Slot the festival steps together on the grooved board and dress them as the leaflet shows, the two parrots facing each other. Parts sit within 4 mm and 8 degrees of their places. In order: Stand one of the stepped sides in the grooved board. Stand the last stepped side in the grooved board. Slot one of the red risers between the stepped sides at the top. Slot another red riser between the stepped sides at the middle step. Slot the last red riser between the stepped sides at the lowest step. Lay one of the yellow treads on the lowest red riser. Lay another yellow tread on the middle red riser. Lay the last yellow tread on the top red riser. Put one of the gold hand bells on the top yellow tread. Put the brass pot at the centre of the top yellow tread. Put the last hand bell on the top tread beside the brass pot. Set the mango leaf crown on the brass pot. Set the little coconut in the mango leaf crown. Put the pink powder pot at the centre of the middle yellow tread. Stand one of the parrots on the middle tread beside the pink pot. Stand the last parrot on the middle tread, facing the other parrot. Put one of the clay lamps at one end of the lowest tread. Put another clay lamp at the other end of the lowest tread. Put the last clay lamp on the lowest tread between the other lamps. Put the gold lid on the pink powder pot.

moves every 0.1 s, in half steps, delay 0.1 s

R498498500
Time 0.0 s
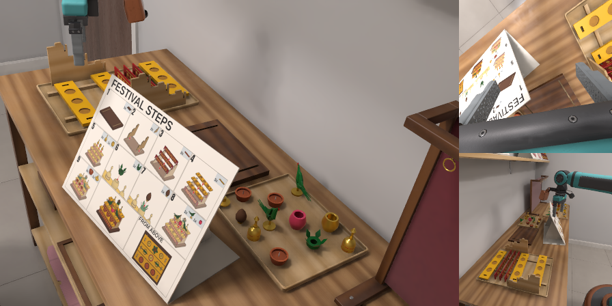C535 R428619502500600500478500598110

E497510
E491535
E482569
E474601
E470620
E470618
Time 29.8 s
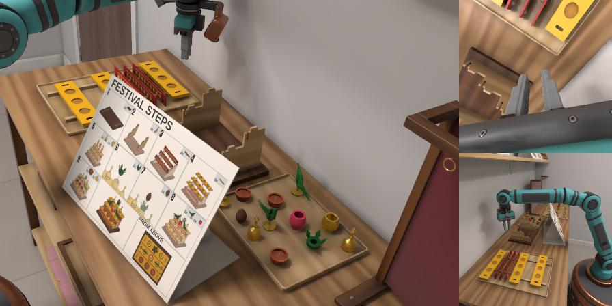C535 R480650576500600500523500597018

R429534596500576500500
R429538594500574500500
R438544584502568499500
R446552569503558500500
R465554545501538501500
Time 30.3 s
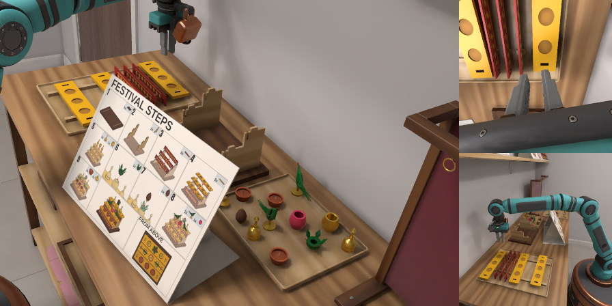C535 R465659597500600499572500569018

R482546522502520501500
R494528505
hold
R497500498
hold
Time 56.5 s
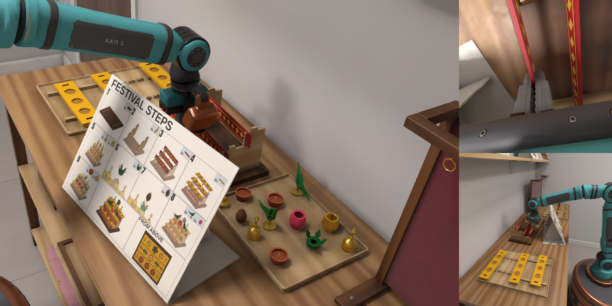C535 R486674507499600501585500553003

hold
R498506499
R498498499
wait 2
R498500499
R499504497
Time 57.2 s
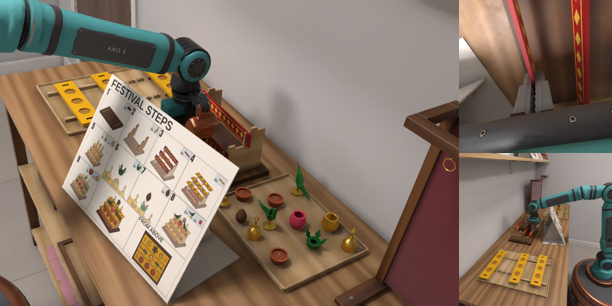C535 R487678506500600500585500553003

R499508497
R499510497
R498512499
R498512499
R499512497
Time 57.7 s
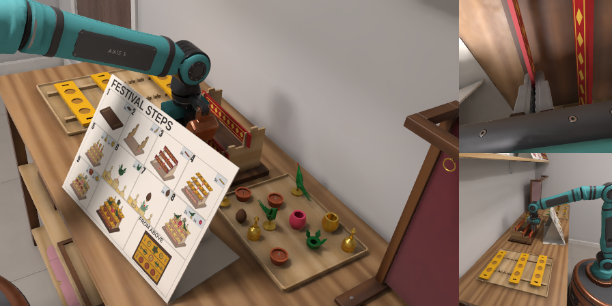C535 R487680506500600500585500553003

R499510497
R499512497
R498512499
R498512499
R498510499
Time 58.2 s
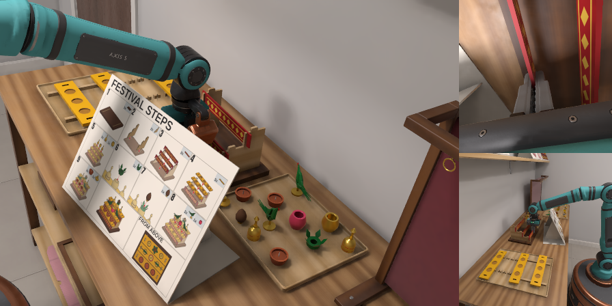C535 R487683506500600500585500553003

R499510497
R499512497
R499512497
R498512499
R498510499
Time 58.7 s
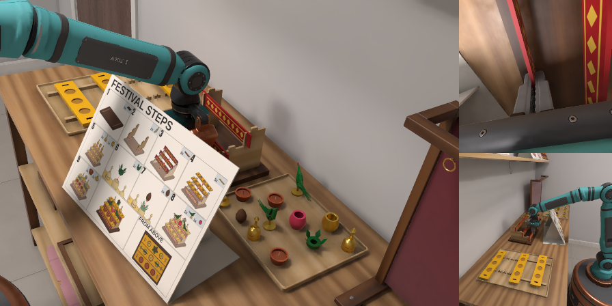C535 R487687506500600500585500553003

R498510499
R499508497
hold
R498498499
hold
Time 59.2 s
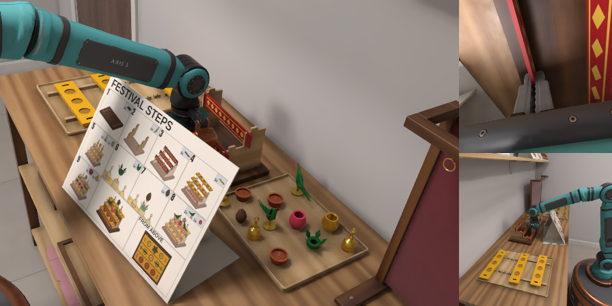C535 R487688506500600500585500553003

hold
R499498497
hold
hold
hold
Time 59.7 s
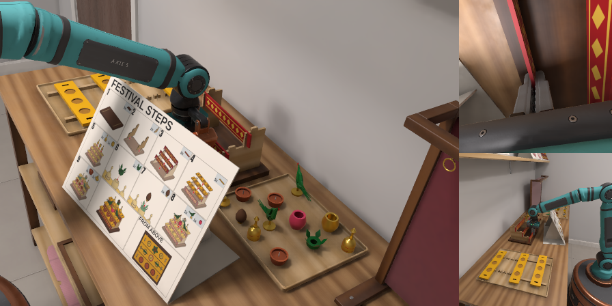C535 R487688506500600500585500553003

R498498499500500500540
R498498499500500500540
R499498497500500500540
R499496497500500500539
hold
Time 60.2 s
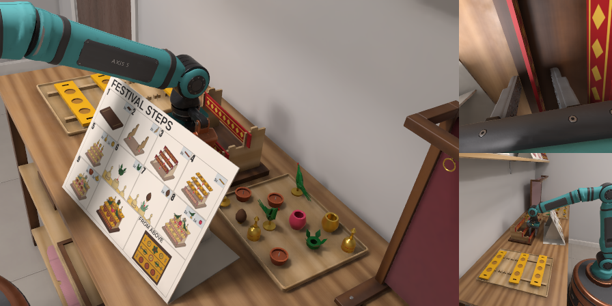C535 R487689506500600500585500553063

hold
R498488499
R498464499
R493434503501498498500
R483408520501488498500
R464404541500474500500
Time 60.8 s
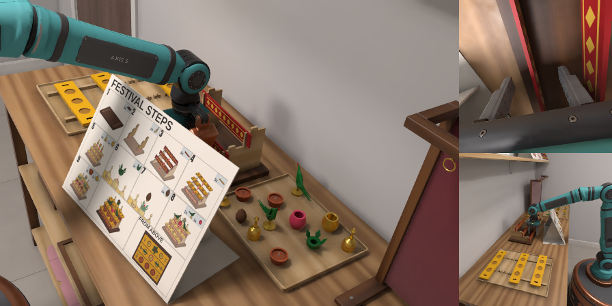C535 R487684507500600500585500553063

R444428571500456500500
R429458592500444500500
R422480604500438500500
R418490608501436501500
R417492607501436502500
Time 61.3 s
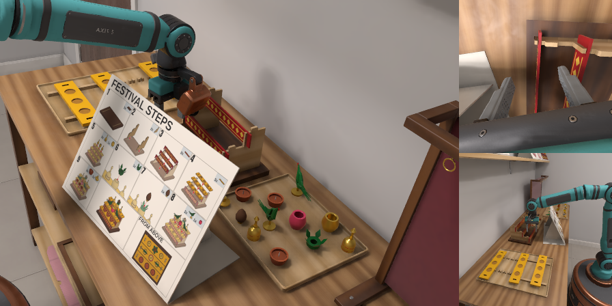C535 R475670522500600500564500577063

R418492607503434501500
R417490606502436499500
R417492606502436499500
R417492607501436502500
R418494609500434502500
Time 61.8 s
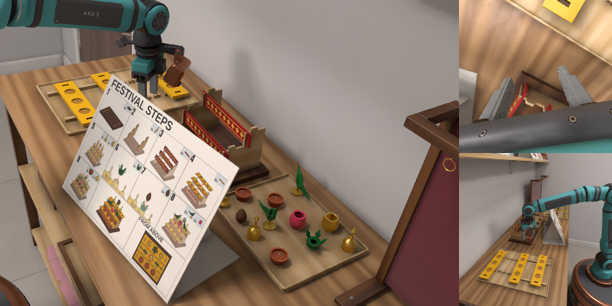C535 R457668545501600500520500598063

R418492607500434502500
R418492608502436500500
R419492606502436500500
R420496604502438500500
R424508598502440501500
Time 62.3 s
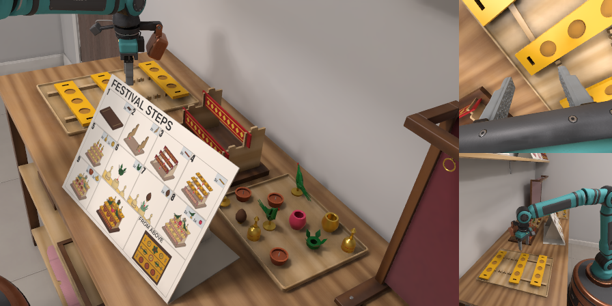C535 R440667569500600500471500596063

R436522582502450501500
R459536553502468501500
R480538525502484501500
R494526505
hold
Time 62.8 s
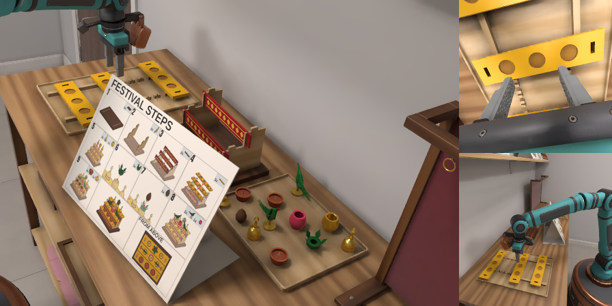C535 R428672585500600500441500581063

hold
hold
R498498499500500500540
R498498499500500500540
R498498499500500500536
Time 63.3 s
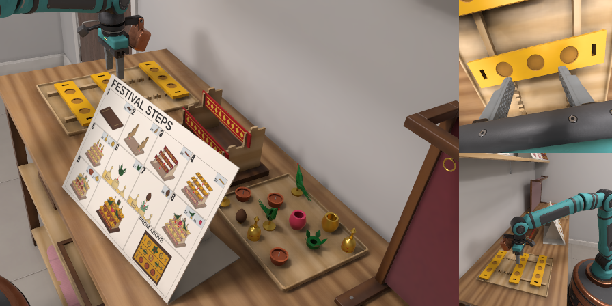C535 R427674586500600500441500580085

hold
hold
hold
R500502497
R498522499
R498544499
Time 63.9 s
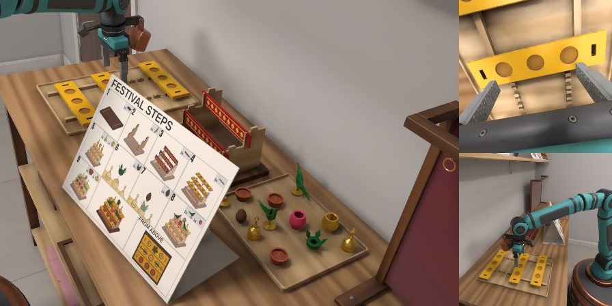C535 R428675586500600500441500581110

R498562499
R498564499
R500554497500500500500
R500538497
R500520497
